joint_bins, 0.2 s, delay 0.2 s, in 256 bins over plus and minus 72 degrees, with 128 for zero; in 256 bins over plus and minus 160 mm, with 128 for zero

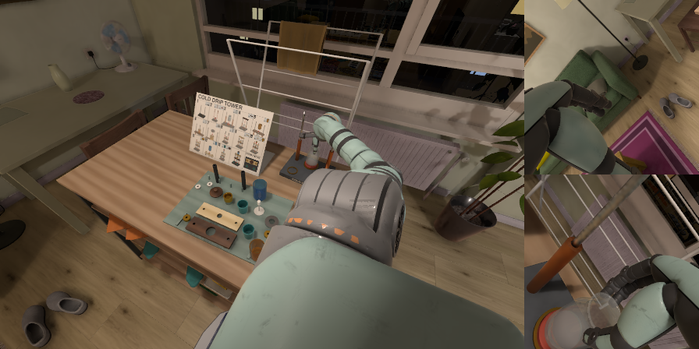R joints -22 54 36 66 53 -62 52, 153 -812 123, 1 -2 -100, 26 -97 2, 34, tips 13 15 104, 20 61 105, 6 61 106. L joints 81 86 -47 106 118 -103 73, 461 318 527, 0 0 -100, -100 0 0, 81, tips 13 10 103, 18 -89 104, 3 -90 105. Torso joints 423. Base. Head -63 46. Camera 30 -73 697, 31 -62 -72, -89 -46 0

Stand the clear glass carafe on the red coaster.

128 128 128 127 128 129 128 58 128 128 128 128 128 128 128 128 128 128 128 128 128 128 128 128 255 128 128 128 128 128 128 128 128 128 128 128 128 128 128 128
